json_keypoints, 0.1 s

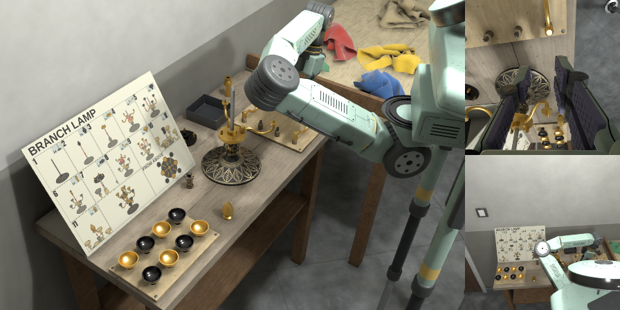R 508 -230 154, 13 23 -96, -87 50 0, 29. Base. Camera 405 1016 981, 17 -75 -64, -97 -24 2
{"arm": {"points": [492.8, -257.3, 269.4, 529.4, -242.1, 153.6, 487.0, -217.5, 153.7]}, "base": [0.0, 0.0, 0.000]}

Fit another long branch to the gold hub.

{"arm": {"points": [479.1, -277.6, 229.8, 513.0, -257.9, 113.8, 467.8, -239.0, 114.1]}, "base": [0.0, 0.1, 0.000]}
